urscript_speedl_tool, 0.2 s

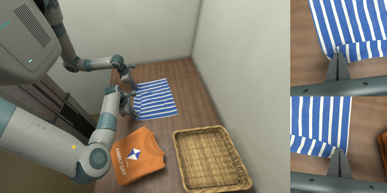R -152 729 417, 27 96 2, 6 0 -100, 2. L -167 731 669, 27 96 2, 6 0 -100, 2. Base. Camera 764, -10 79 61, 99 12 0

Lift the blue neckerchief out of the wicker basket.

speedl(in_tool([-0.009, 0.000, 0.004, 0.00, -0.03, 0.00]), a=5) # right
rq_move(255) # right
speedl(in_tool([-0.010, -0.001, 0.004, -0.02, -0.02, 0.00]), a=5) # left
rq_move(255) # left
set_base([0.000, 0.000, 0.00])
